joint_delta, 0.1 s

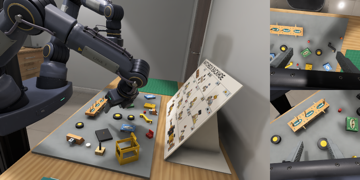R joints -5 57 2 67 8 84 45, 499 -61 71, -47 41 -78, 60 79 6, 60. L joints -22 18 -2 98 -19 73 27, 423 141 213, 0 0 -100, 0 100 0, 110. Torso joints 463. Base. Camera 686 -622 369, -17 92 -35, 98 21 7

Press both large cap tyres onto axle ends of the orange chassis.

R504561507441539528545500
